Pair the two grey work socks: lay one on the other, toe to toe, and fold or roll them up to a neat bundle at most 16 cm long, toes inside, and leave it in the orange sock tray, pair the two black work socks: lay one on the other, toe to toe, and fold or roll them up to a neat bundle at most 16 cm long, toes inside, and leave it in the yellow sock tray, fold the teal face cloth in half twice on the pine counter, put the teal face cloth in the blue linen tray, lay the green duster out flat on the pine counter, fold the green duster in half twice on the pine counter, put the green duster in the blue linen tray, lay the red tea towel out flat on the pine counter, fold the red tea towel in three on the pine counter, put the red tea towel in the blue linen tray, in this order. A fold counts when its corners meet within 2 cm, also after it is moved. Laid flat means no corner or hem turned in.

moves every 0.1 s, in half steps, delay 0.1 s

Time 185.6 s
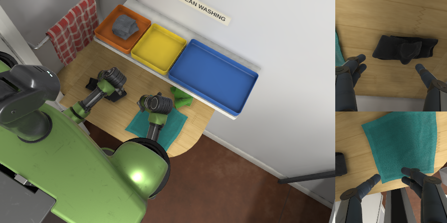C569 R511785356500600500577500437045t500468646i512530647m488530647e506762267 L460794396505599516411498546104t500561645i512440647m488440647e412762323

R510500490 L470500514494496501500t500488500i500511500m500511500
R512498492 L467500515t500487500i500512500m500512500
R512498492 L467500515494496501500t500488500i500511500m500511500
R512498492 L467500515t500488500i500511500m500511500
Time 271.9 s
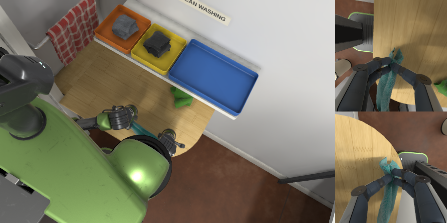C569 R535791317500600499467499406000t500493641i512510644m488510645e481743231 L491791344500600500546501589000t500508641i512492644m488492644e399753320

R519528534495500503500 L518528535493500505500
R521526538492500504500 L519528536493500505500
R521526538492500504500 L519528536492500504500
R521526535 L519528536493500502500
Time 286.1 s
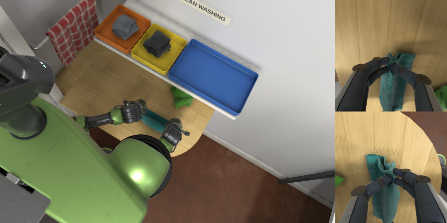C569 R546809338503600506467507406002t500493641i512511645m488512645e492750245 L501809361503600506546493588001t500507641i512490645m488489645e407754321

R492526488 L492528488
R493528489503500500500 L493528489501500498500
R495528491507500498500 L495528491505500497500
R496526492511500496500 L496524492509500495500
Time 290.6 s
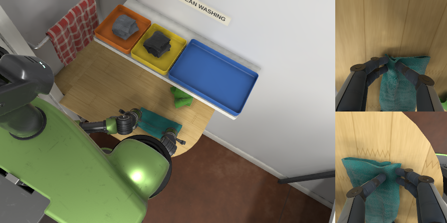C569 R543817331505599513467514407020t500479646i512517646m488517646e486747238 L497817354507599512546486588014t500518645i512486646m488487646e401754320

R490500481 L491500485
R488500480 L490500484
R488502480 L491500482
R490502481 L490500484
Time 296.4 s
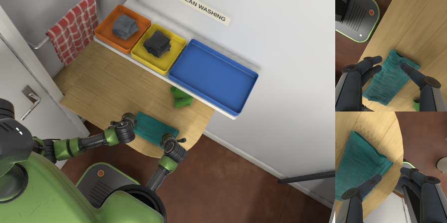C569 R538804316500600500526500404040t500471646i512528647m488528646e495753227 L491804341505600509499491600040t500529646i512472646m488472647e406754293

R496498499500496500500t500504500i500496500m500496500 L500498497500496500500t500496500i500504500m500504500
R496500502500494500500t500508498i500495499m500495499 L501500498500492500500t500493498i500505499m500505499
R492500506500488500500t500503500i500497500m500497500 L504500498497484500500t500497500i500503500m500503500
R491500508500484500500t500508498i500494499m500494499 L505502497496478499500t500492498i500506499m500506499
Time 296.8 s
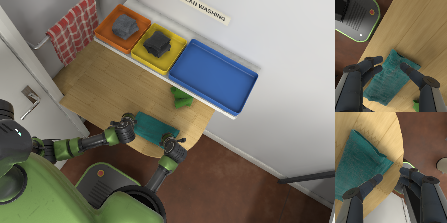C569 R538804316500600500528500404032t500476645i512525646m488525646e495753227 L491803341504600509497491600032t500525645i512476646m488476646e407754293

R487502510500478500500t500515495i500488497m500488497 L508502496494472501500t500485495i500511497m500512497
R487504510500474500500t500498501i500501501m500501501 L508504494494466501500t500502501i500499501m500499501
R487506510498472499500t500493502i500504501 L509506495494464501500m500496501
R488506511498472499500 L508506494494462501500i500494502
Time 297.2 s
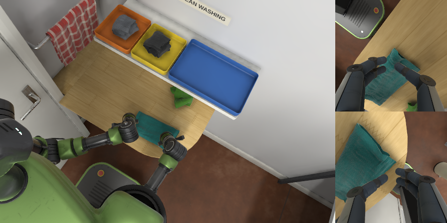C569 R536804318500600500537500407016t500484643i512518645m488518645e496753229 L492804341503600507484494599016t500516642i512482645m488482645e410754294

R488510508498472499500 L507510495494462501500
R488510508500470500500m500501500 L505510497494462501500t500501500
R489512507500470500500 L505514497494462501500
R492514506500470500500 L504514498493462499500
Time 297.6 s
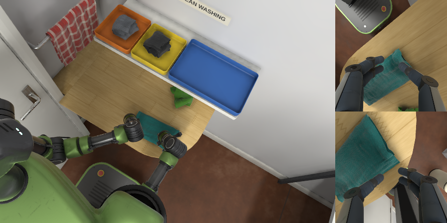C569 R534806319501600499553499415032t500475645i512524646m488524647e498754231 L493806340502600504462497593031t500525646i512477647m488477646e417753296

R493516505500472500500 L504516498493462499500
R495516503500472500500 L501516498493462499500
R496518502500472500500 L501518498494462501500
R497522500498472499500 L498522499496464502500
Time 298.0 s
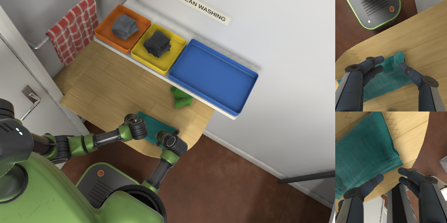C569 R534808320501600499564499423032t500475645i512524646m488524647e499754233 L494808340502600501446500584031t500525645i512477647m488476646e420753298

R497526500498474499500 L498526499497466500500
R497528497500478500500 L498528499497470500500
R497526497500482500500 L498524499498474499500
R498520499500486500500 L498520499500480500500
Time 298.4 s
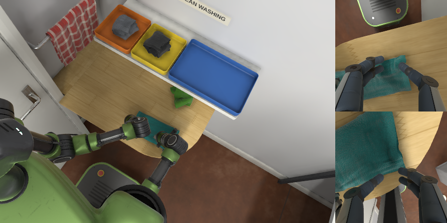C569 R533812320502600499575498434032t500475645i512524646m488524647e501754236 L494813340501600499430502571031t500525645i512477647m488476646e424752299

R498512499 L497514500500488500500
L498506499
L498502499
hold
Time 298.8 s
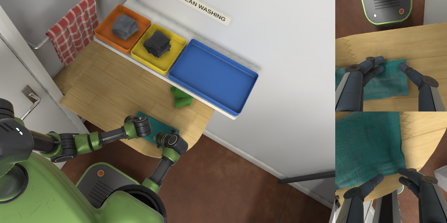C569 R533815320502600499578498438032t500475645i512524646m488524647e501754236 L494815340502600499425502566031t500525645i512477647m488476646e425752300

hold
R498500499 L498500499
R498502499 L498502499
R498504499 L498504499
R498508499 L498508499
R498510499 L498510499
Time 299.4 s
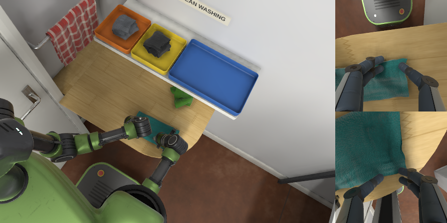C569 R533815320502600499578498438032t500475645i512524646m488524647e501754236 L494815340502600499425502566031t500525645i512477647m488476646e425752300

R498512499 L498512499
R498510499 L498510499
R498510499 L498510499
R499508502 L498508499
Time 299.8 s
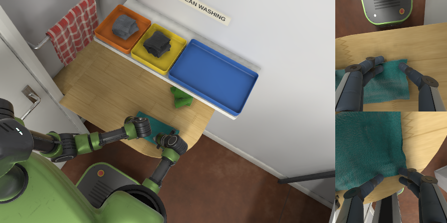C569 R533817320502600499578498438032t500475645i512524646m488524647e501754236 L494817340502600499425502566031t500525645i512477647m488476646e425752300

L498506499
R498504499
R498504499
Lm500499500
hold
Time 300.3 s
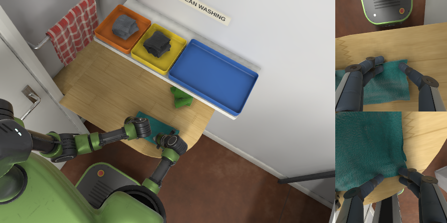C569 R533818320502600499578498438031t500476645i512524646m488524647e501754237 L494818340501600499425501566031t500525645i512477647m488476646e426752300

hold
Rt500502500i500498500m500497499 L501504498t500498500i500503499m500502500
R497504500t500511497i500492498m500491497 Lt500489497i500509497m500508498
R496504502t500521492i500484495m500483494 L503504497t500479492i500517494m500516495
R495502503t500528486i500477491m500477491 L502504494t500471486i500523491m500523491
R493500502t500523488i500480492m500481493 L502500494t500477489i500519493m500521493
R493498502t500514494i500486495m500487496 L502498494i500514496m500515495
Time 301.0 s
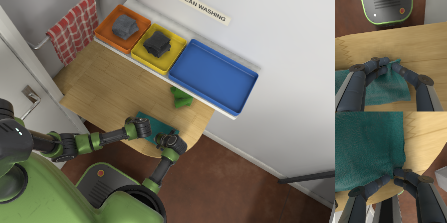C569 R533818321502600499578498438000t500495638i512509642m488508641e502754237 L495818339502600499425502566000t500506638i512492641m488489642e426752300

R493498502t500510497i500487496m500491498 L502498494t500488495i500512496
R493498502t500510497i500486495m500492498 Lt500486494i500513495m500515494
Rt500512494i500483493m500489496 L502500494t500484492i500514494m500516493
R493500502t500514493i500482492m500488495 L504500495t500483491i500515493m500517492
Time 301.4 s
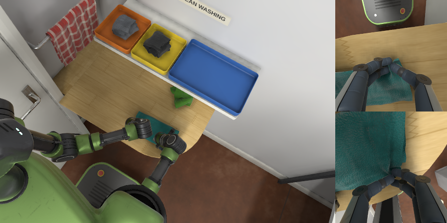C569 R532818321502600499578498438000t500498638i512509644m488503642e502754237 L495818339502600499425502566000t500506639i512493643m488490644e426752300

R495500503i500481491m500487494 L504500495m500518492
R493500502t500514492 L504500495i500515493
Rt500515492i500481491
Rm500487494 Lt500482490i500515492
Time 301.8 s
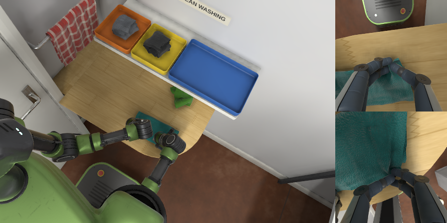C569 R531818322502600499578498438000t500499638i512509644m488502642e502754237 L496818338502600499425502566000t500506640i512494643m488491644e427752300

R497500500i500481490m500487493 Li500516492m500518491
Rt500515491i500480490m500486493
hold
Lt500481490
hold
Lm500519491
Lt500481489
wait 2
R498498499 L498498499
R500494500 L498494499
R500486503i500480490 L499488502
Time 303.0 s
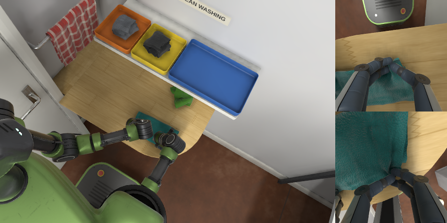C569 R531818322502600499578498438000t500500639i512508645m488502643e502754237 L496818338502600499425502566000t500505641i512494644m488490645e427752300

R502480504 L500482503
R502476507501500498500m500486493 L502476504503500500500i500515492
R504474508503500500500 L503472505504502498500m500520490
R505474509504500498500i500480489 L504472508506502499500
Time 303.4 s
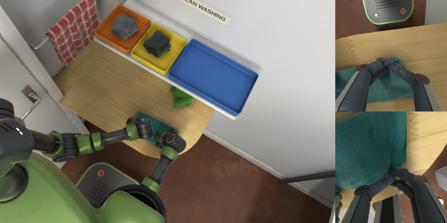C569 R532815323502600499578498438000t500500639i512508645m488501643e502754237 L497815339502600500425502566000t500504640i512499642m488490645e427752300

R507474513506500499500t500516491m500486492 L504474511506502499500
R509474518506500499500 L507476516507502498500
R510476519506500499500 L510476519507504498500
R512478520t500516490i500479489 L510480519507504498500
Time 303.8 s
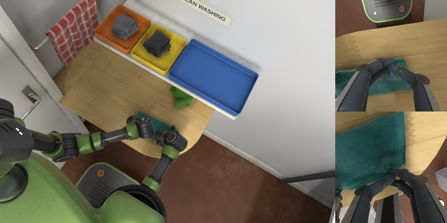C569 R533811325502600502578499438000t500500639i512508645m488501643e503754238 L498811341502600503426500567000t500504640i512499642m488490645e427751300

R510482519504500498500m500485492 L510482519
R509486518 L507486516506502499500t500482489
R506490512503500500500 L507490513
R504494508 L504494508
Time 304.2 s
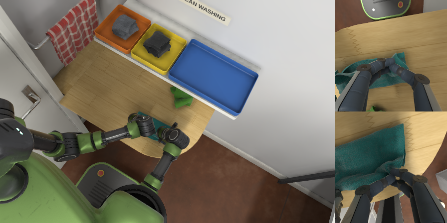C569 R535809328503600504578500438000t500500639i512507645m488501643e504754241 L499809344503600506427498569000t500504640i512500642m488490645e429751301

hold
hold
hold
hold
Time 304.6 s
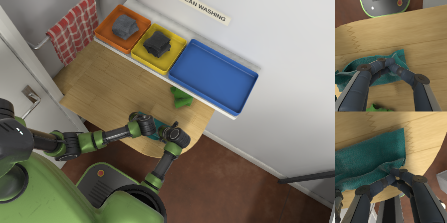C569 R535808329503600504578501438000t500500639i512507645m488501643e504754241 L500808344503600506427498569000t500504640i512500642m488490645e429751301

R500496503 L500496503
R502492507501500498500 L502492507501500498500
R506488515504500498500 L506488512504502498500
R509484520 L509484518
R513480526504500498500 L512480523505502497500
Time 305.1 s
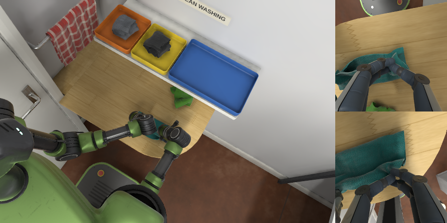C569 R536807331503600506578501438000t500500639i512507645m488501643e505754242 L501807346504600507428497569000t500504640i512500642m488490645e430751301

R516476528505500497500 L516476528505502497500
R518474532 L516474531507504495500
R519474534505500497500 L518472532508504496500
R518474535505500497500 L516472531508504496500
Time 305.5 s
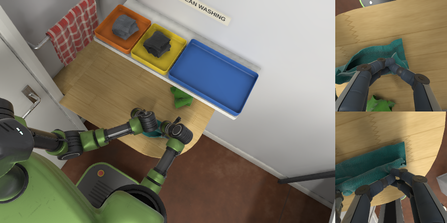C569 R539803336504600508578502438000t500500639i512507645m488501643e507754246 L504803351506599510429497570000t500504640i512500642m488490645e432750303

R518474535505500497500 L516472531507504498500
R518472535507500495500 L516474531507504498500
R519474534 L518474532505504497500
R519474534507500495500 L518472532508504496500
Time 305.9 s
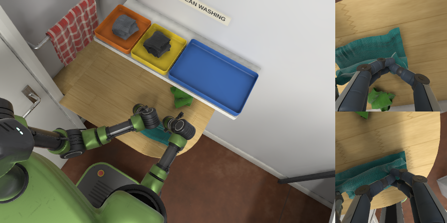C569 R542800341506599511578502438000t500500639i512507645m488501643e509753249 L506800355507599513430495572000t500504640i512500642m488490645e434750304

R519474534505500497500 L516472531
R516476531505500497500 L516474528507502498500
R516478528505500497500 L514478527505502497500
R511482522 L511482522505502497500
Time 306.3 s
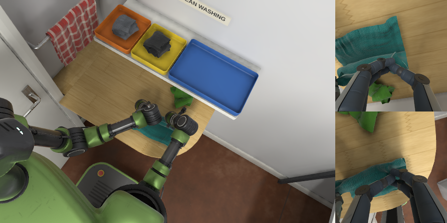C569 R545796346508599513578502438000t500500639i512507645m488501643e511753253 L509796360509598516431494572000t500504640i512500642m488490645e436749305

R509484518504500498500 L507486516
hold
hold
hold
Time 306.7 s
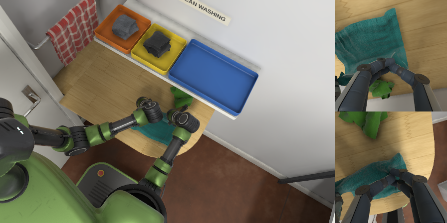C569 R547794349509598515578503438000t500500639i512507645m488501643e513752256 L511794363510598518432493573000t500504640i512500642m488490645e438748306

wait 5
R496498499
hold
hold
R498498499
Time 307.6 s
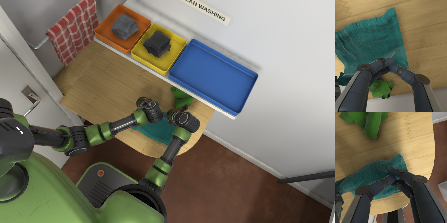C569 R546794349509598515578503438000t500500639i512507645m488501643e512752256 L511794363510598518432493573000t500504640i512500642m488490645e438748306

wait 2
R497500495 L495500496
R494504492499500502500 L494504492
R491510485 L491510485497500500500
R488514480496500502500 L488514480496498502500
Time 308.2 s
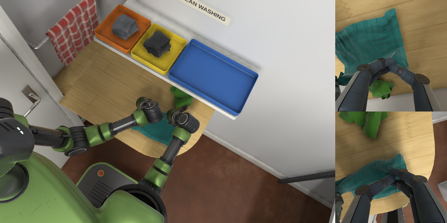C569 R546795349508599515578503438000t500500639i512507645m488501643e512752255 L510795362510598518432493573000t500504640i512500642m488490645e437748306

R485518475496500502500 L485518475495498503500
R483520473495498503500 L483522471495496503500
R481524472495498503500 L482524468493496502500
R481526469493500502500 L482526468493496502500
